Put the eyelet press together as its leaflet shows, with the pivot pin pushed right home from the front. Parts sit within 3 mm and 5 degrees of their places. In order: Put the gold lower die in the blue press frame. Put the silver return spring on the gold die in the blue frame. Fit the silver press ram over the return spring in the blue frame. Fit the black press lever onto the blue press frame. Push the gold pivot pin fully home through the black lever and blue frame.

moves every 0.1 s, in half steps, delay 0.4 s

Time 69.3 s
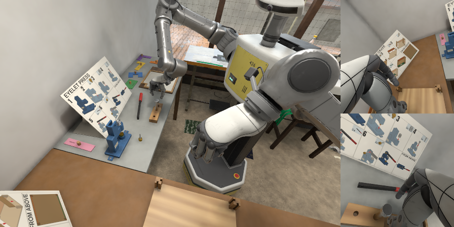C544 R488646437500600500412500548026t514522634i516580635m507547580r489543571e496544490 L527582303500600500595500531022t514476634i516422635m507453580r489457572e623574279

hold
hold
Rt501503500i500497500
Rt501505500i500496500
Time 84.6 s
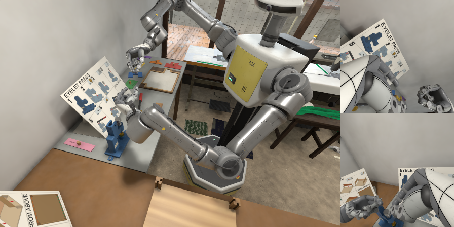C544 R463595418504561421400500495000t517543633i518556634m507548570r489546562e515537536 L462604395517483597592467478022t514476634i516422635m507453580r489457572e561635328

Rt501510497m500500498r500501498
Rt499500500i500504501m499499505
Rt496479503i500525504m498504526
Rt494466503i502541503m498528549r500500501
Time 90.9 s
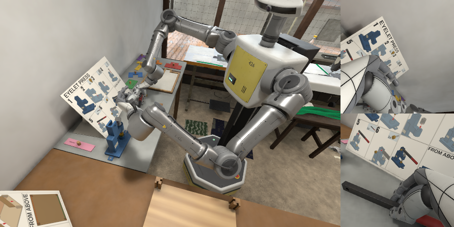C544 R459674453502594466400500495010t516538635i526564636m507564636r489543571e503567532 L462604396516483597592467479022t514476634i516422635m507453580r489457572e561636328

R502498499t503526489i498488495r500500497
Rt503525490m500489495r500500497
Rt502525490r500500497
Rt502525490r500501497
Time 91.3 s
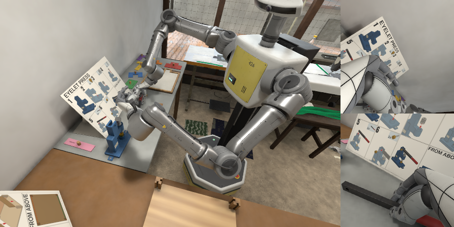C544 R459674453502594466400500495007t517540634i525563635m506563635r489543569e503567532 L462604396516483597592467479022t514476634i516422635m507453580r489457572e561636328

Rt502525490r500501497
Rt502525490r500501497
R503496497t502525490r500501498
R502496495t502525490
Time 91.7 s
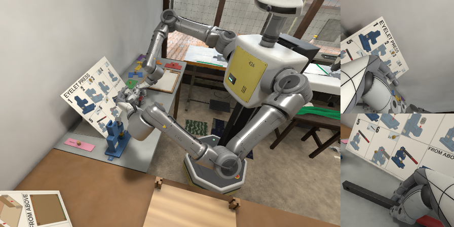C544 R459674453502594466400500495006t517540634i525562635m507562635r489543565e503567532 L462604396516483597592467479022t514476634i516422635m507453580r489457572e561636328

Rt502525490r500502499
Rt502525490
Rt502525490
Rt502525490 Lt500499500
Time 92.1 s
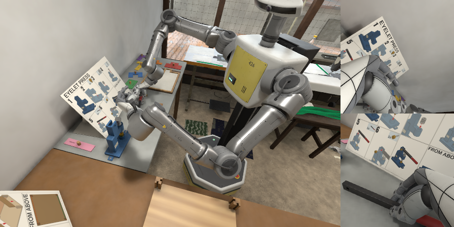C544 R459674453502594466400500495007t517540634i525563635m507562635r489545562e503567532 L462604396516483597592467479022t514476634i516422635m507453580r489457572e561636328

R504486499t502525490 Lt500497500i500503500
R504470499t502525490 Lt501494499i501504499r500500499
R502450499t502525490 Lt501486497i502513497m500500497r500500497
R503434501500502500500t502525490m498488494e509452501 Lt500501500i500501500m500499500r500499500
R498424507500504500500t502525490e514444503 L505504509496500501500t500496499i500504500m500499500r500500499
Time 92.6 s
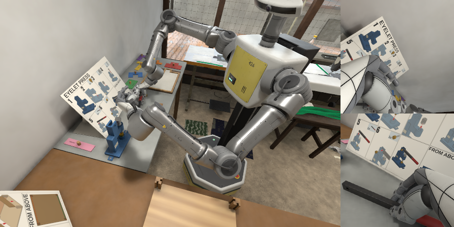C544 R459674453502594466400500495007t517540634i525563635m508563635r489546561e503567532 L462604397516483597592467479021t514476634i516422635m507453580r489457572e561636328

R491422516500508500500t502525490e520442508 L506514523491500505500t499507502i499494502m500500502r500500502
R482426532500512500500t502525490 L506528540484500508500t499504501
R473428544502518499500t502525490 L508538557474500511500
R467432555502522499500t502525490 L511546572469500514500
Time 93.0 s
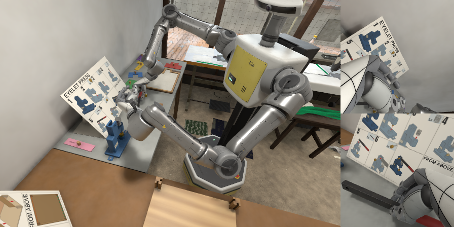C544 R459662453501594465400500496007t517540634i525563635m506563635r489546561e505557534 L462604397516484597592467479012t515469633i517429634m507453579r489456570e561636328

R464436558500524500500t502525490 L512552581465500515500
R465440557500524500500t502525490 L511554583466500517500
R469444554500522500500t502524490 L511554583466500517500
R473452542500518500500t501524490 L513554583466498517500
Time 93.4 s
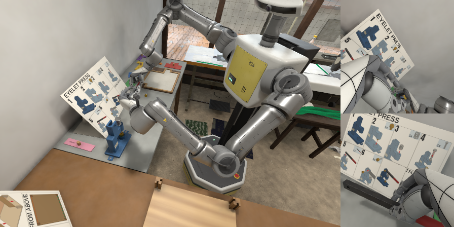C544 R453647462497594466400500509006t517540634i525563635m506562635r489546561e512548539 L463613409517502598594471484017t515473634i517425636m507453580r489456572e560637331

R481464530500514500500t501524490 L513556583463498516500
R491478516t501525490 L514556584463500516500
R498488507t501524490 L512556585466500517500
Rt501524490 L512556585466498517500
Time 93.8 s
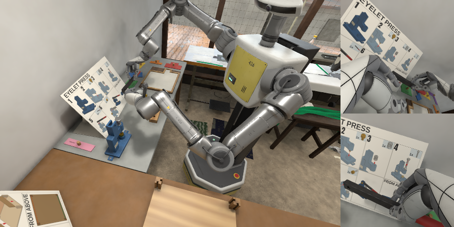C544 R446637473492594466403500523006t517540634i525563635m506562635r489546561e517544544 L464625424516525595597478489018t515473634i517425636m507453580r489456572e557637335

R504494499501502502500t501524490 L512556587464498517500e474490550
Rt501524490 L514558586466500517500e473486555
Rt501524490 L514562584467500514500e481500571
Rt501524490 L512564581472498512500e491512580
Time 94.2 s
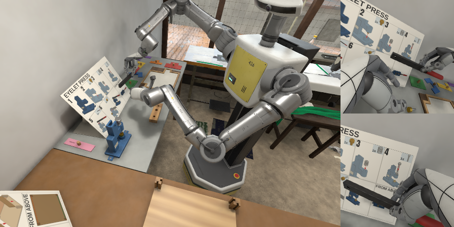C544 R444634476491594467404500527006t517540634i525563635m506562635r489547561e519543546 L466638442512550586599487494018t515473634i517425636m507453580r489456572e554639344

R504496499t501524490 L510564573482498509500e500518575
Rt500524490 L507556555491500505500e504516558
Rt500524490 L505544537496500501500
Rt500524490 L504524518
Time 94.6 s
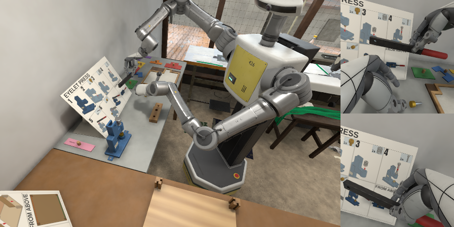C544 R444634476490594467404500528006t517540634i525563635m506562635r489546561e519543545 L468654462504572569600498496018t515473634i517425636m507453580r489456572e549639361

Rt500524490
Rt500524490
Rt500524490 L502498499
Rt500524490 L502498499
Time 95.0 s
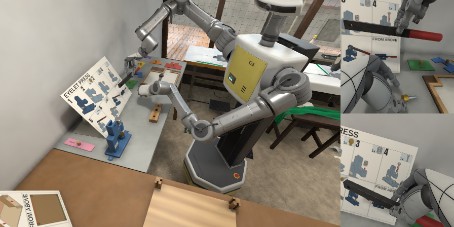C544 R444634476490594467404500528006t517540634i525563635m506562635r489547561e519543545 L468664470503576565600499496018t515473634i517425636m507453580r489456572e550642369

Rt500524490
Rt500524490
Rt500524490
Rt499524490 L504498494
R506494498t499524490
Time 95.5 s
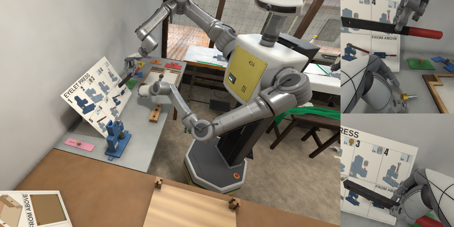C544 R444634476490594467404500528006t517540634i525563635m506562635r489546561e519543545 L468664471503575566600500497018t515473634i517425636m507453580r489456572e550642370

Rt499524490
Rt499524490 L504496499
Rt499524490
Rt499524490
Rt499524490 L499506504
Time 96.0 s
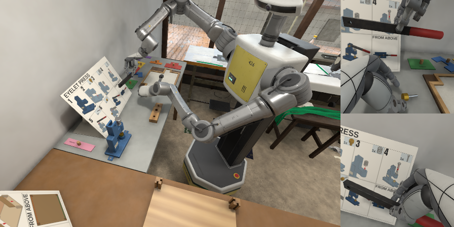C544 R444634476490594467404500528007t517540634i525563635m506562635r489546561e519543545 L469664470503575566600500497018t515473634i517425636m507453580r489456572e551642369

Rt499524490 L496516512501500502500
Rt499524490 L494526519e492494520
Rt498524490 L493530522e487484516
Rt498524490 L495528517e485484512
Rt498524490 L500522511e491488510
Rt498524490 L502518506e494492506
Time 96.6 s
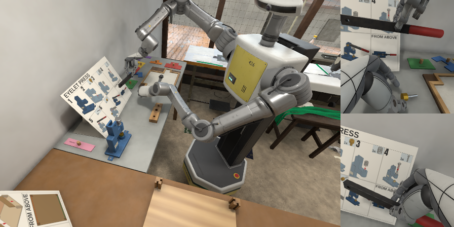C544 R444634476490594467404500528007t517540634i525563635m506562635r489546561e519543545 L468667472502575566600500496018t515473634i517425636m507453580r489456572e550642372

Rt498524490 L503516503e493492505
R504496499t498524490 L503510501
Rt498524490 L502502499
Rt498524490
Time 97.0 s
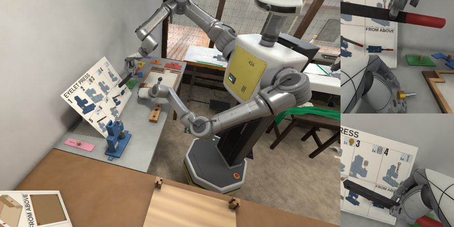C544 R444634476490594467404500528007t517540634i525563635m506562635r489547561e519543545 L466672475502575566600500497018t515473634i517425636m507453580r489456572e549640373

Rt498524490
Rt498524490 Lt500498500i499501500
Rt497524490 L502500499t501495500i500505500
Rt497524490 L501498502t501494500e492490503
Rt497524490 Li500506500e490488502
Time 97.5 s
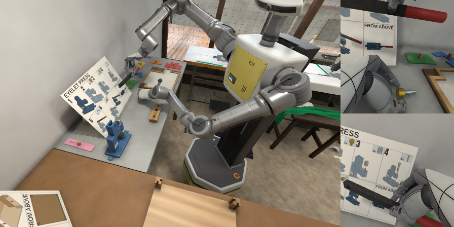C544 R444634476490594467404500528007t517540634i525563635m506562635r489546561e519543545 L466675476502575566600500497018t515473634i517425636m507453580r489456572e548640373

Rt497524490 Lt501496500i500506500
Rt497524490 L504498499t500497500i500506500
Rt497524490 Lt501496500i501506500
Rt497524490 Lt500498499i501504499
Rt497524490 Lt501491497i502511496m500500498r500500498
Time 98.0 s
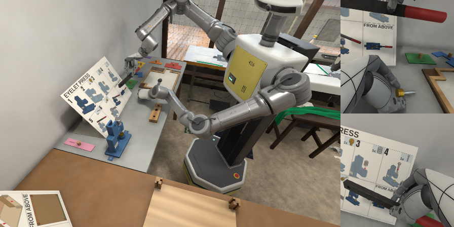C544 R444634476490594467404500528007t517540634i525563635m506562635r489546561e519543545 L466675476502575566600500497009t516468634i516432636m507453580r489456572e547638373

Rt497524490 Lt501488496i502513495m500500496r500500497
Rt497524490 Lt501491497i501508497r500500497
Rt496524490 Lt501491498i501507498m500500497r500500497
Rt496524490 Lt501491498m500500497r500500497
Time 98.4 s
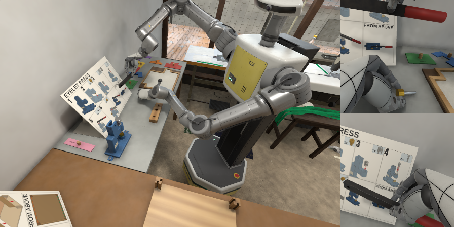C544 R444634476490594467404500528007t517540634i525563635m506562635r489547561e519543545 L466675476502575566600500497006t516467634i517435636m507453580r489456571e547638373

Rt496524490 Lt501491498m500500497r500500497
Rt496524490 Lt501491498m500500497r500500497
Rt496524490 Lt501492498m500500497r500499497
Rt496524490
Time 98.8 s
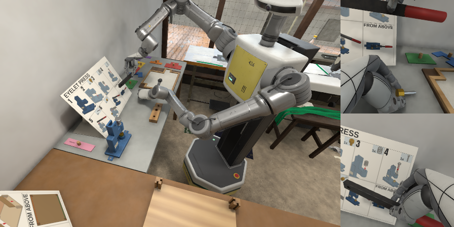C544 R444634476490594467404500528007t517540634i525563635m506562635r489546561e519543545 L466675476502575566600500497006t516467634i517435635m507453575r489456567e547638373

Rt496523490 Lm500500497r500499497
Rt496523490
Rt496524490
Rt496524490 Lm500499498r500499499
Rt495524490
Rt495524490 Lt501491498i501509497r500499499
Rt495524490 Lt501490498
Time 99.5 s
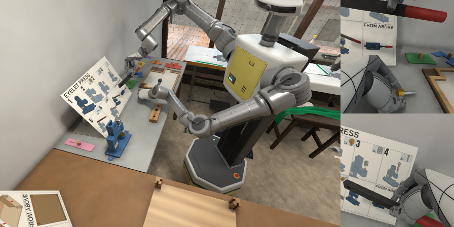C544 R444634476490594467404500528007t517540634i525563635m506562635r489546561e519543545 L466675476502575566600500497006t516466634i517435636m507452569r489454561e547638373

Rt495524490 Lm500499500
Rt495524490 Lt501490497
Rt495524490
Rt495523490
Rt495523490
Rt495523490 Lt501490497i501511496
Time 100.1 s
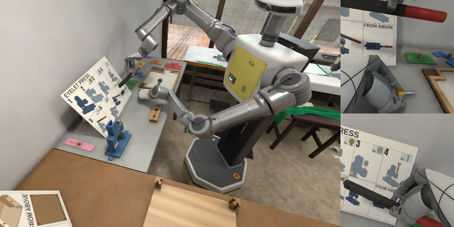C544 R444634476490594467404500528007t517540634i525563635m506562635r489547561e519543545 L466675476502575566600500497006t516466634i517435635m507451568r489454560e547638373

Rt495524490m500489494 Lt502487497i502513496
Rt494524490 Lt502487496
Rt494524490 Lt502487496i502513496
Rt494524491 Lt501487496
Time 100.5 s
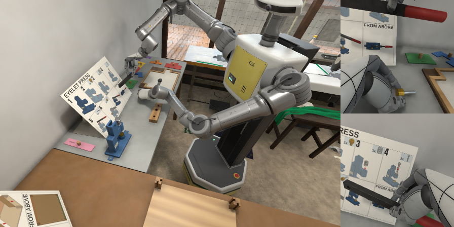C544 R444634476490594467404500528007t517540634i525563635m506562635r489546561e519543545 L466675476502575566600500497006t516466634i517435635m507451568r489454560e547638373

Rt494524491
Rt494524491
Rt494524490
Rt494524490 L502484495
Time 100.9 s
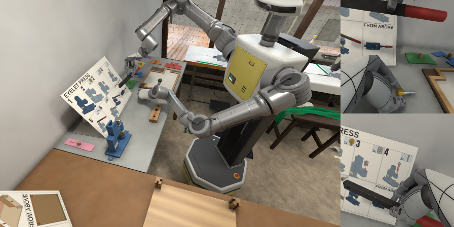C544 R444634476490594467404500528007t517540634i525563635m506562635r489546561e519543545 L466675476502575566600500497006t516466634i517435635m507451568r489454560e547638373

Rt494524490 L502466487
Rt494524490 L500450470502496499500
Rt494524490 L502444452503490497500
Rt494524490 L505450432507480495500t502486496i503515495
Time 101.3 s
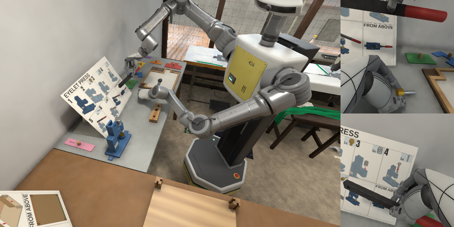C544 R444634476490594467404500528007t517540634i525563635m506562635r489546561e519543545 L466675476502575566600500497006t516466634i517435635m507451568r489454560e547638373

Rt494524490 L509462418510472492500t502483494i503518493e523520447
Rt494524490 L510470409514468491500t502480493i503521492e531526446
Rt494524490 L509472407514466491500t503477491i504524490e533526452
Rt493524490 L509474407513466489500t503474490i505526489e536526457
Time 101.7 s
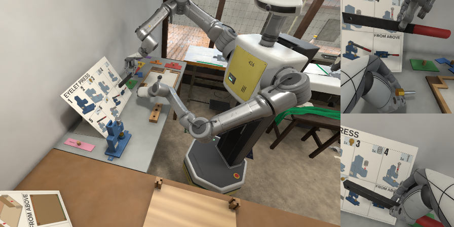C544 R444634476490594467404500528007t517540634i525563635m506562635r489546561e519543545 L466665469500574567600499502006t516465634i517435635m507451568r489454560e546637367

Rt493524490 L509474407513466489500t503471488i505529486e532522461
R505492485t493524490 L509474407513466489500t504472488e533520462
R509488467502498499500t493524490 L510474409513466489500t503472489e531518468
R514480444t493524490e476486462 L509472407514466491500t504472489e530514470
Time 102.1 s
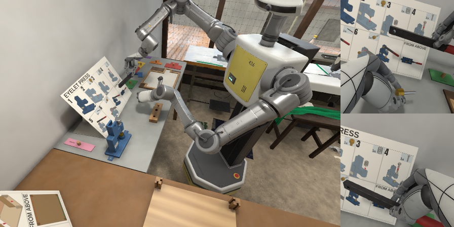C544 R444634476490594467404500528007t517540634i525563635m506562635r489547561e519543545 L467658448486568572595490528005t516465633i518435635m507451568r489454560e555644353

R517476424500496500500t493524490e470484451 L509472407512466491500t504472488e528512471
R518472408t493524490e466484442 L511474407511466490500t504472488e525510474
R519470401499496498500t493524490e465484434 L510474409513466489500t504472488e522508477
R522468396499496498500t493524490e465482428 L510472409513466489500t504472488e518506481
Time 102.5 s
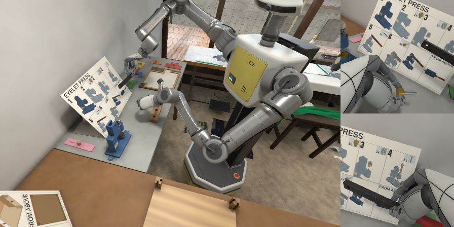C544 R445633470491594467404500527007t517540634i525563635m506562635r489546561e517541542 L468652429472562574585479549005t516465634i519436635m507451568r489454560e562648345

R522468396500496500500t493524490e468484424 L510472409511466490500t504472489e517504481
R522468396500494500500t493524490e469486422 L510472409511464490500t504472489e513502483
R520470397t493524490e473488420 L508472410514464491500e511500483
R519474400498496501500t493524490e475490420 L508472410514466491500e509498484
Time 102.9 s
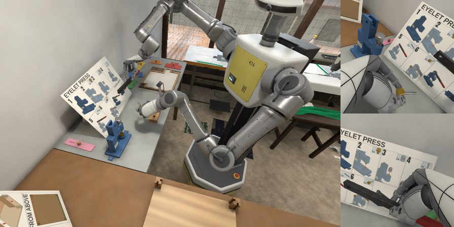C544 R449627449493594466403501525007t517540634i525563635m506562635r489547561e510537529 L469647409459558571569468566005t516464633i519435635m507451568r489454560e568650339

R514480403498496501500t493524490e477496419 L510472409513466489500e505496485
R507488408t492524490e477504419 L508472412511466490500e500492487
R501498415t492524490e477512419 L506474413511466490500e498490488
R495506421t492524490e480518422 L493478417510470492500e491486488
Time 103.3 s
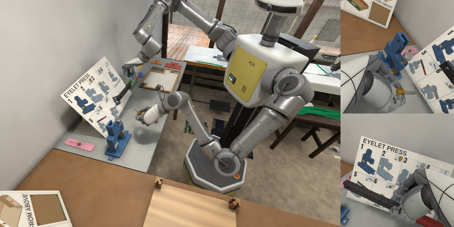C544 R452622428494594466402501522007t517540634i525563635m506562635r489547561e505534513 L470641390446555564548457577005t516465634i519435635m507451568r489454560e571650335

R491510429498498501500t492524490e482522428 L477486425508476493500e485482488
R490510444t492524490 L469494445505486496500t505473489i503527487
R492506460t492524490 L469498469t505479493i502522491m500500499r500499500
R497502480t492524490 L483500487t505476491i503525489
